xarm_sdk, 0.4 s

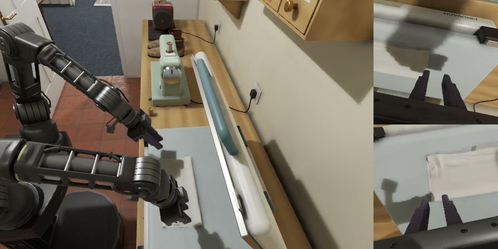R 635 -289 178, 38 4 -93, -9 100 0, 28. L 569 -2 175, 58 -4 -82, 7 100 0, 28. Camera 572 -557 831, 13 70 -71, 99 -13 5
right.set_servo_cartesian([634.6, -289.4, 178.4, 179.7, 22.2, -175.0])
right.set_gripper_position(214)
left.set_servo_cartesian([569.0, -1.5, 175.3, -179.7, 35.2, 176.3])
left.set_gripper_position(213)

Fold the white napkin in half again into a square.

right.set_servo_cartesian([672.7, -218.2, 170.4, 179.6, 19.2, -175.6])
right.set_gripper_position(260)
left.set_servo_cartesian([562.2, -97.0, 166.4, -180.1, 43.2, 177.7])
left.set_gripper_position(260)
